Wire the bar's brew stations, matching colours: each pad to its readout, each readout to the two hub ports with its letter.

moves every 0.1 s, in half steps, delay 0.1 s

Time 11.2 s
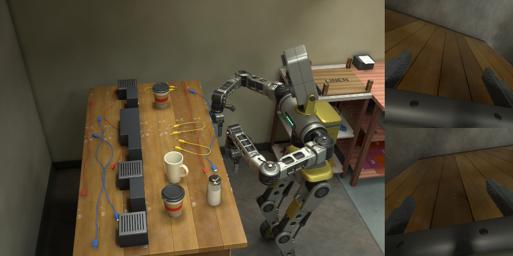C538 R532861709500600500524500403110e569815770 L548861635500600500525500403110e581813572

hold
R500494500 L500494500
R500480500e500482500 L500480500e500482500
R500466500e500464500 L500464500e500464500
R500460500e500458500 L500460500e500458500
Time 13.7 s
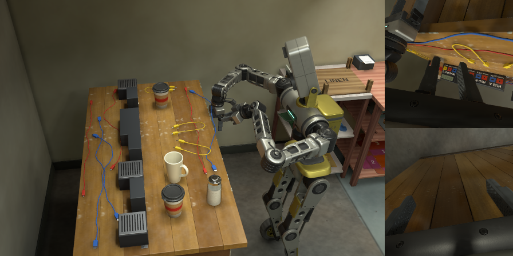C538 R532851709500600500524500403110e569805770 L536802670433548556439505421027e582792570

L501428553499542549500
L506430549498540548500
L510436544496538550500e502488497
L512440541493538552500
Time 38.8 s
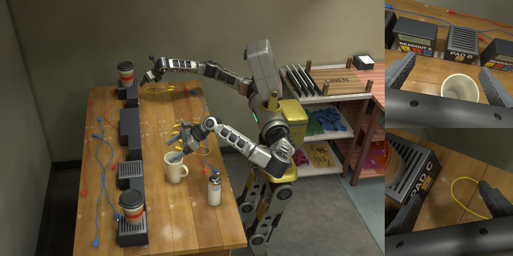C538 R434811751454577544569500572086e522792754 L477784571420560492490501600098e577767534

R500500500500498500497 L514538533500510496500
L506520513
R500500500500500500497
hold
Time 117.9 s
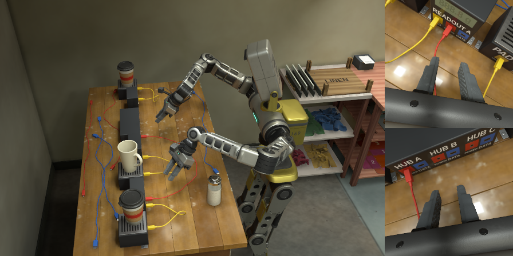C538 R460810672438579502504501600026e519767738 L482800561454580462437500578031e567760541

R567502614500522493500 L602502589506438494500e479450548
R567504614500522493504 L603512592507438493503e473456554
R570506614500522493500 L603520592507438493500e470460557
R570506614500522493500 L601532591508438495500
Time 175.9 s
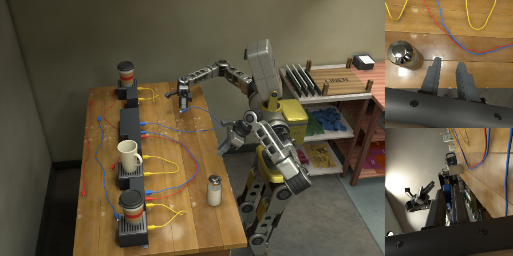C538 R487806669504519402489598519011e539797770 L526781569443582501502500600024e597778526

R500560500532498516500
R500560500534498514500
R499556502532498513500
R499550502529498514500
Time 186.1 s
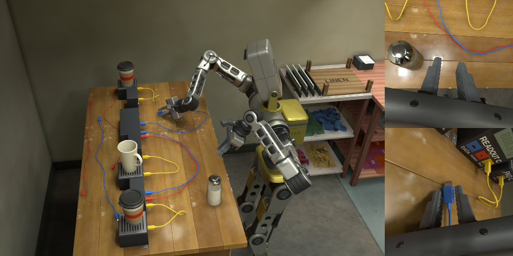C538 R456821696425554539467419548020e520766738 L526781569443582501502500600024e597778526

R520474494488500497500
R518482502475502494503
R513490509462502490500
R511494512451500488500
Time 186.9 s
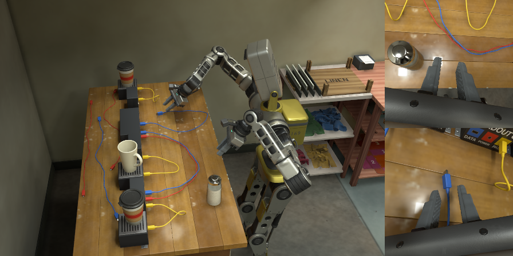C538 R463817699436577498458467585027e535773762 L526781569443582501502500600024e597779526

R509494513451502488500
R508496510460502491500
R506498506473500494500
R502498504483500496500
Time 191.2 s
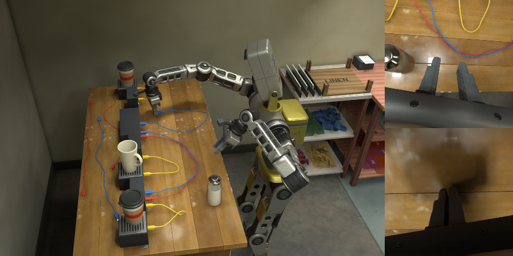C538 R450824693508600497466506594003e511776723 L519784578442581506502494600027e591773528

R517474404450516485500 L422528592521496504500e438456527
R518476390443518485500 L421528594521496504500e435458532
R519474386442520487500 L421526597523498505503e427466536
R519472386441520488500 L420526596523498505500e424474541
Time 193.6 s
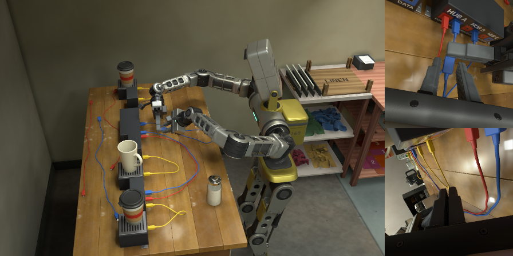C538 R458809639508550414499586550003e510790730 L464807640435567537498450587024e541766561

hold
hold
L500500500500502500476
hold
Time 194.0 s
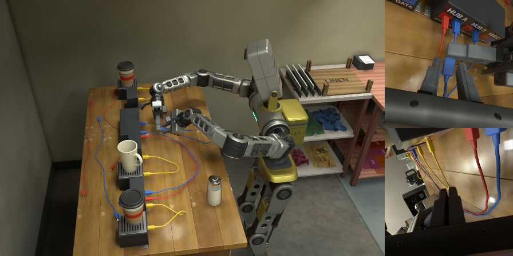C538 R458809639508550414499586550003e510790730 L464808641435567537499450587024e541766561

hold
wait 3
R500500500500500500511
hold
hold
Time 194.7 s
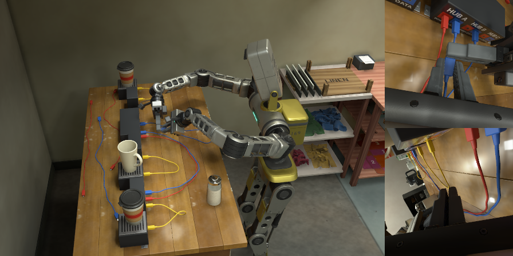C538 R458809639508550414500586550014e510790730 L464808641436567538499450587015e541766561

hold
R498498506
R496492517
R497480534499500502500
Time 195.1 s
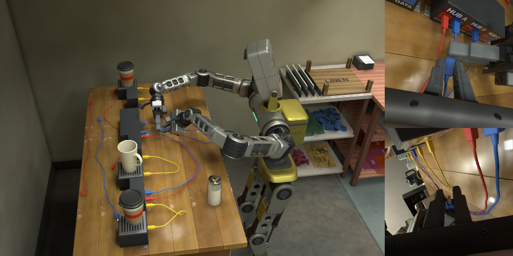C538 R458808641508550414499586550014e510790731 L464808640436567538499450587015e541766561

R497470553501500503500
R508466569509500508500 L498502496496498500500
R527468579518502516500 L490506486488496500500
R548468588525502523504 L480514473475492498500
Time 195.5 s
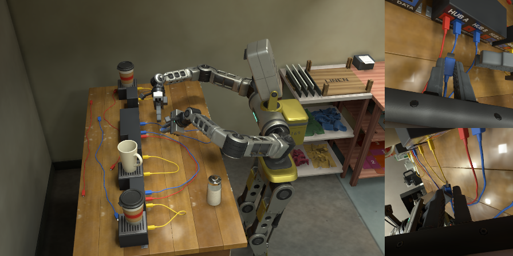C538 R460802655504556417494583556014e515785742 L463809639435568534498454589015e540765562

R563470595531504529500 L469524456460488496500e489476543
R571472598536504533503 L461528446450488496500
R574472600541504533500e580462575 L456530443450486496500
R574468600541504533500 L456530450459488497500
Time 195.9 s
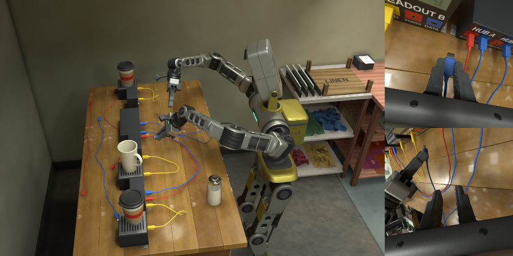C538 R475795677485574435478562576021e531777761 L454815628436577503488486598015e537762573

R576468601541504533500 L461528465472492499500
R574468602541504533505 L468522479484496499500
R573466601541502533500 L479516491
R571466598540502530500 L489508498
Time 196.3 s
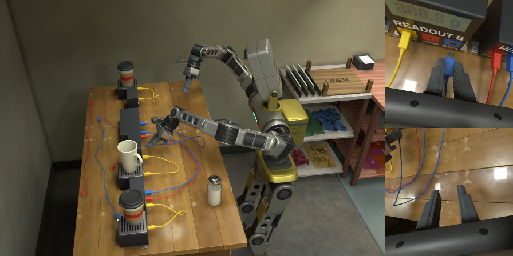C538 R493787702459583463468525591026e548777773 L447820623437577490484500599015e533765579

R565466592538504529500
R552472574531504522500
R536480552522502514500
R520490527512500508500
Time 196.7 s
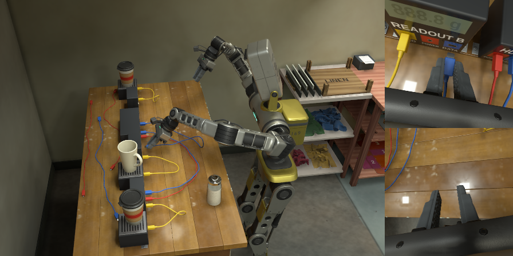C538 R503782715446582479468503595026e557781778 L447820623437577490484500599015e533765579

R508496510
R501498503503500499500
hold
hold
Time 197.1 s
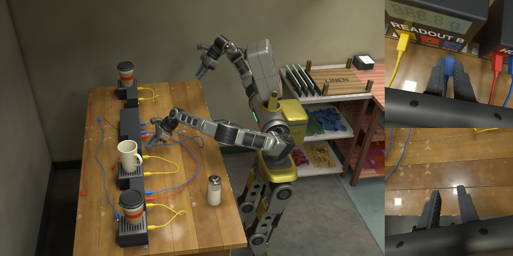C538 R504781716445582482468500595026e558781778 L447820623437577490484500599015e533765579

L491500499
L482500498499500502500
L482500498
L485500497
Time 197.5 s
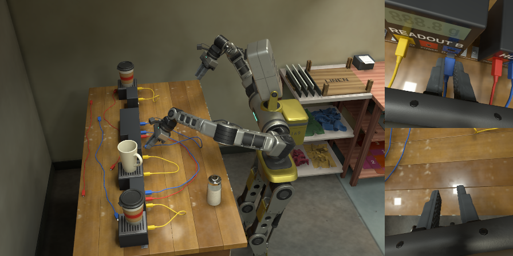C538 R504781716446582482468500595026e558781778 L444820623436576490484500599015e532766580

L482500498
L479500496501500503500
L481500497
hold
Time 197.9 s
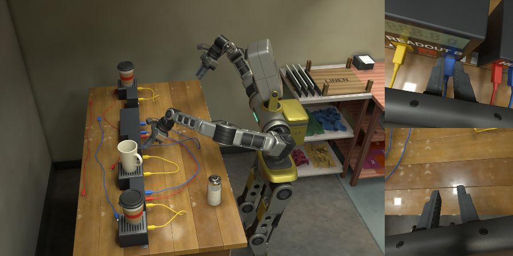C538 R504781716445582482468500595026e558781778 L442820622436576490484500599015e531768581

hold
hold
L497502501500500500500
hold
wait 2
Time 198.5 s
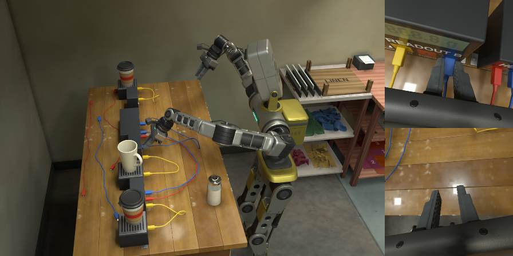C538 R504781716446582482468500595026e558781778 L442820622437577490484500599015e531768581

L500500500500500500500
hold
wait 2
L500500500500500500510
L500500500500500500509
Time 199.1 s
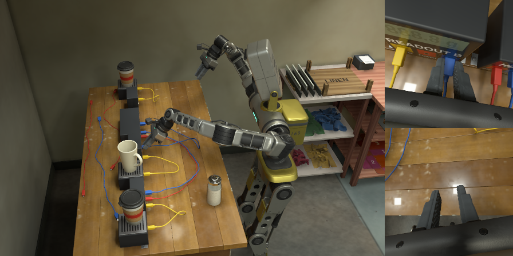C538 R504781716446582482468500595026e558781778 L442820622437577490484500599025e531768581

hold
hold
L500498500
L500490500499500502500
L506478499500500504500
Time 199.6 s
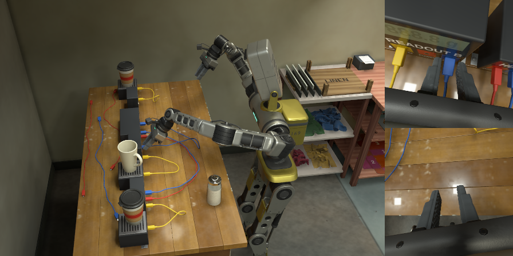C538 R504781716446582482468500595026e558781778 L442820622437577490484500599024e531767581

L526462493
L549450484500500500500
R501500498 L569444463499500497500
L584442447500500496500
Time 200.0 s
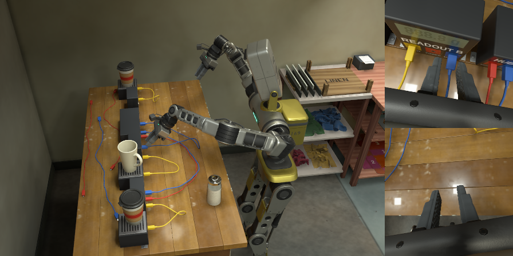C538 R504781716446582482468500595026e558781778 L449811620435576490484500599024e538760573

L593442436
L597442434
L598444432500500496500e585476426
L597444434
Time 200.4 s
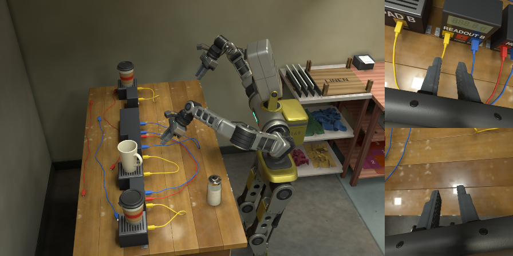C538 R504781716446582481468500595026e558781778 L470798606436576490484500599024e555753555

L594446435500500496500
L584452440500498496500
L561464456
L539478473499500497500
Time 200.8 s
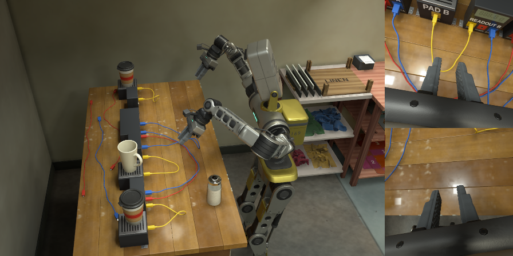C538 R504781716446582482468500595026e558781778 L489787592438578490484499599024e571754544

L518490487
hold
hold
hold
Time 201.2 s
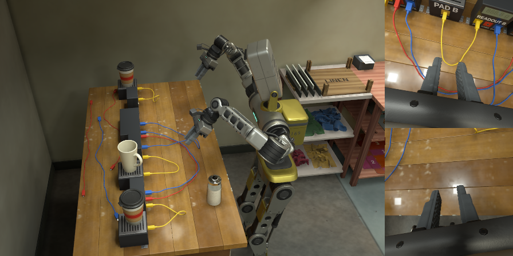C538 R504781716446582482468500595026e557781778 L492784590439578490484500599024e573755542

B500500501
B500500506
B500500514
B500500524
L501500498 B500500533
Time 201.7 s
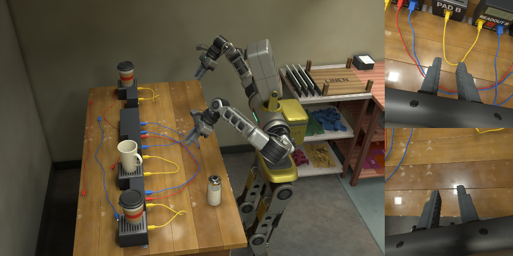C538 R502781713446582480466500594026e553781776 L494785587439578488481500598024e578755541

R498500499 B500500542
L501500498 B500500550
R499500497 B500500557
L501500498 B500500563
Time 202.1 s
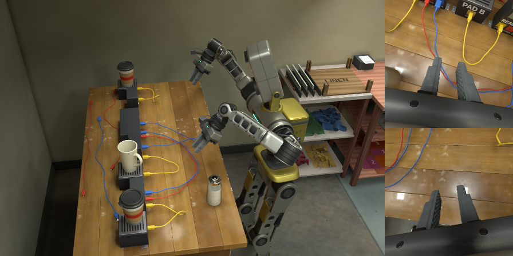C538 R494781696450582472451500587026e535781767 L507785570442578479466500594024e595755539

L501500498 B500500569
B500500573
B500500576
B500500578
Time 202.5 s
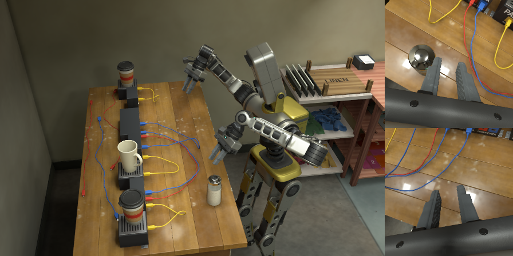C538 R488781675456582463435500576026e512781750 L525785554447578468448500586024e621755540

B500500580
B500500580
B500500578
B500500575
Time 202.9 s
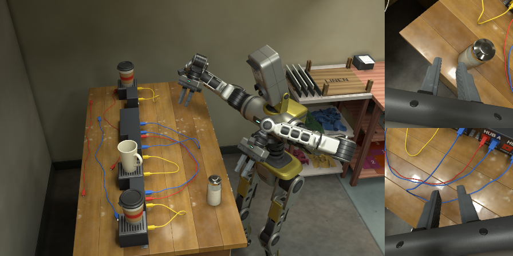C538 R487781643468582452417500556026e492781725 L556785537457578455427500568024e649755548

B500500572
B500500568
B500500562
B500500555
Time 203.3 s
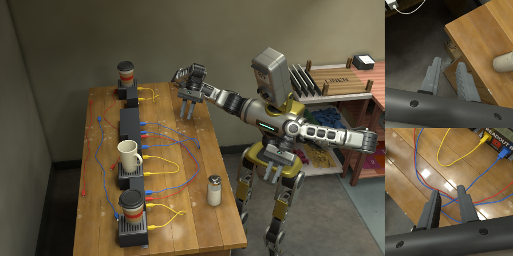C538 R491781622478582447408500539026e480781700 L579785530467578448415500553024e670755561

B500500548
B500500540
R499500502 B500500531
L497500501 B500500521
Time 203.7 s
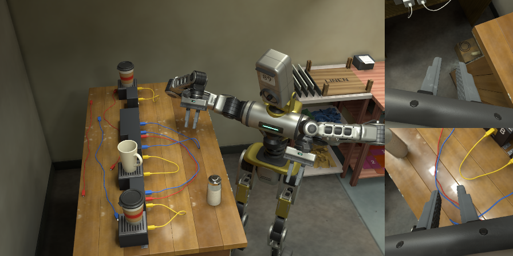C538 R497781607485582445403500526026e475781685 L597785528474578443409500541024e682755570

B500500512
R499500502 L497500501
hold
hold
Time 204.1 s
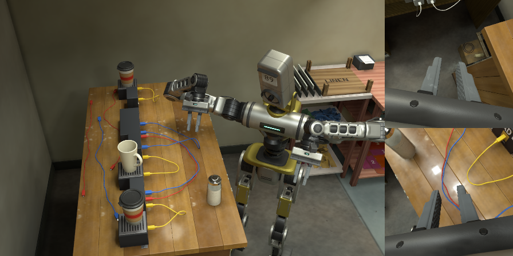C538 R499781604487582444403500523026e474781682 L600785528476578443408500538024e683755572

hold
hold
R482504505500506500500
R462508511497512501500
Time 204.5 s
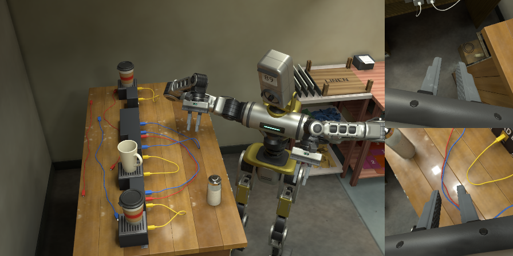C538 R496782605485582444403500526026e474782683 L600785528476578443408500538024e683755572

R432516521496522502500
R408522529496530502500
R390526534493534503500
R381526538492538505500
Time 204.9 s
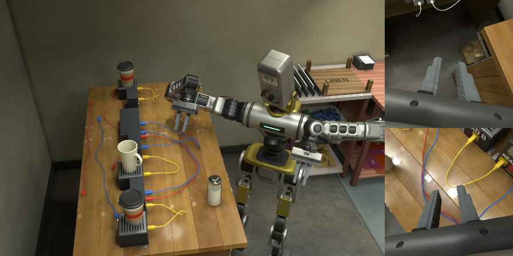C538 R478786610474579445410500544026e475791691 L600785528476578443408500538024e683755572

R380528539495540504500
R380528539495540504500
R378526538494540506500
R380526539494538506500e511526519
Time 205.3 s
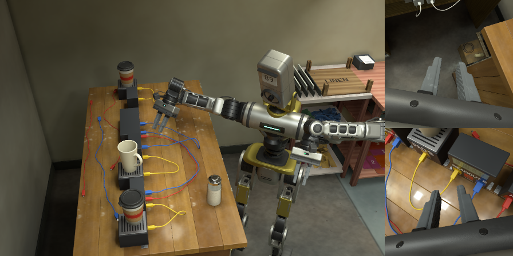C538 R452792619456576453427500568026e479799698 L600785528476578443408500538024e683755572

R383526539496538507500e507520512
R383526539496538507500e504512505
R383526539496538507500
R381526540496540509500
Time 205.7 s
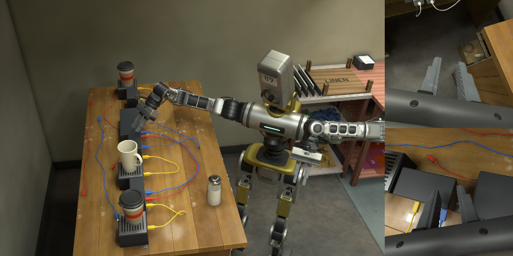C538 R426798628441573465449500586026e480802700 L600784528476578443408500538024e683755572

R381526540496540509500
R381526540497540508500
R381526540497540508500
R381526540499538509500
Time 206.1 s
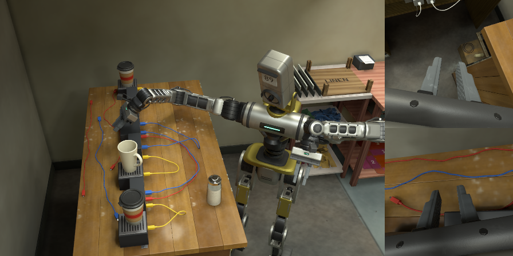C538 R396805639428568487481500598026e478799697 L600785528476578443408500538024e683755572

R388524537499536509500
R400522533499532509500
R427514525498524506500
R454508513500516504500
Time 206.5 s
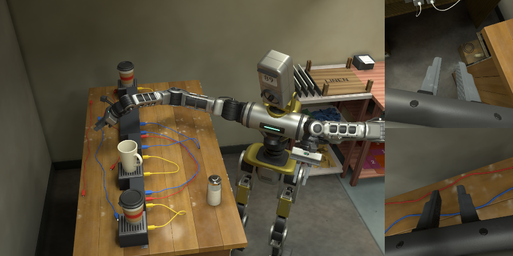C538 R378810646424565501501500600026e474794688 L600785528476578443408500538024e683755572

R478502505500508504500
hold
hold
hold
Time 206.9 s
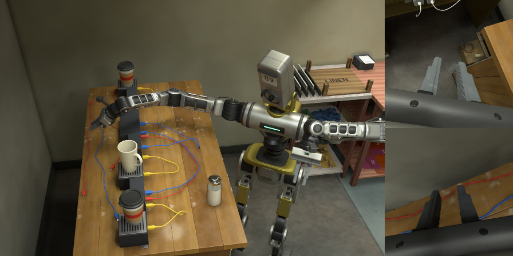C538 R376810646423564504505500600026e474793686 L600785528476578443408500538024e683755572

R491512499
R481528500
R471544501
R464554501
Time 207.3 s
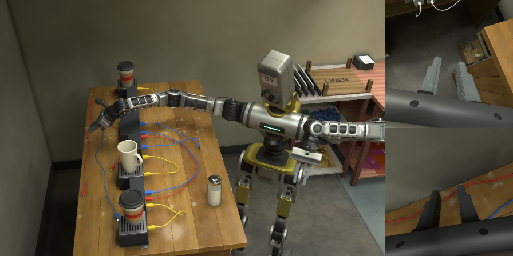C538 R372816646423564504505500600026e473793684 L600785528476578443408500538024e683755572

R468554501498500499500
R478548500
R490534501
R498520499
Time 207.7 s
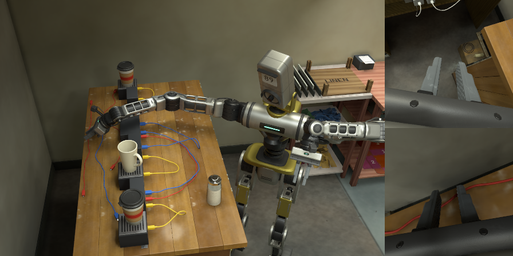C538 R367826647424564503505500600026e472794679 L600785528476578443408500538024e683755572

R500508500
hold
hold
R500500500500500500481
hold
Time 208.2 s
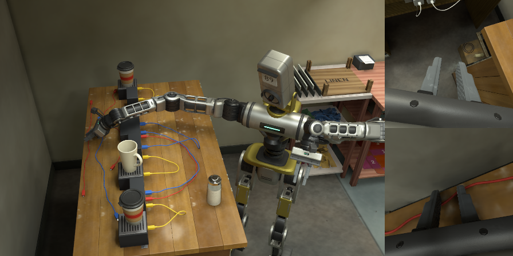C538 R367827647424564504505500600014e472794679 L600785528476578443408500538024e683755572

hold
R500500500500500500497
hold
R500500500500500500506
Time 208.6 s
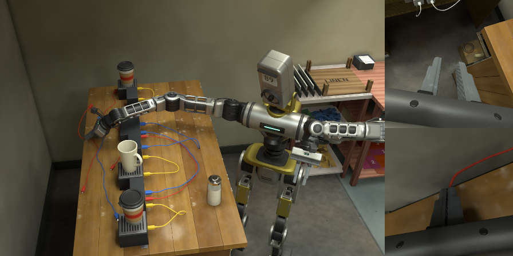C538 R367827647423564503505500600001e472794679 L600785528476578443408500538024e683755572

hold
hold
R500500500500500500497
hold
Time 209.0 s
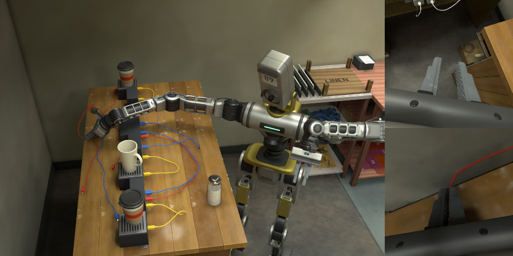C538 R367827647423564503505500600004e472794679 L600785528476578443408500538024e683755572

R500500500500500500505
hold
hold
R500496500
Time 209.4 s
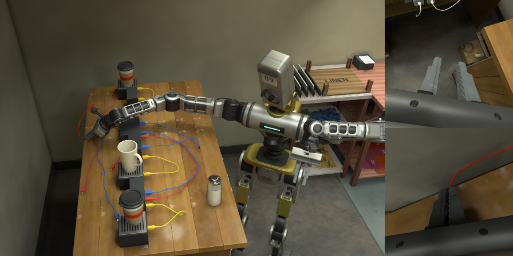C538 R367827647423564503505500600003e472794679 L600785528476578443408500538024e683755572

R500486500
R500470500
R500454500496502500500
R499432497486504500500
